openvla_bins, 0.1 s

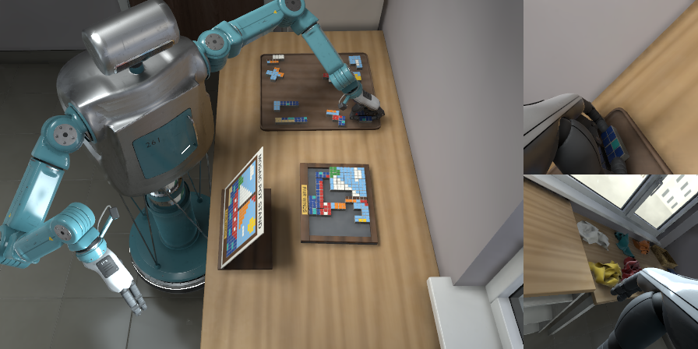R -316 271 1124, 2 58 82, 65 62 -45, 96, tips 15 -12 123, 21 106 124, 4 106 125. L 371 -195 1711, 2 57 82, -100 0 2, 25, tips 16 -18 107, 16 -74 107, 6 -43 71. Base. Camera 1299, -2 -58 -82

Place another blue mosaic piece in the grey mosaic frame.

128 128 128 128 128 128 255 128 128 128 128 128 128 128 128 128 127 124 119 128 128 128 27 128 128 128 128 128 128 128 128 128 128 128 128
